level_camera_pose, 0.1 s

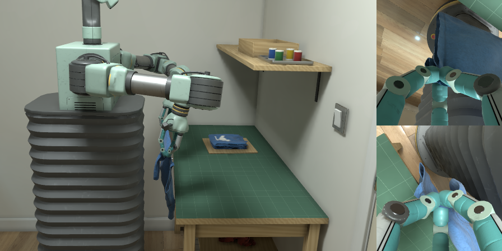R -61 470 1270, -26 97 -2, -57 -14 81, 0, tips 0 -5 147, 6 2 148, -7 6 146. L -83 472 1603, -25 97 -2, 88 22 -43, 0, tips 0 7 146, 5 -3 148, -10 -5 146. Base. Camera 672, 1 28 96, 100 -3 0
R485618567474597498443486581000t500500500i500500500m500500500 L479618651475597498588522457000t500500500i500500500m500500500 B500500500

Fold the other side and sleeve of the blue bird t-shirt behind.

R487623568479598498442489581037t500527481i465481469m529481475 L482623651480598499589517457032t500476484i469518471m532518474
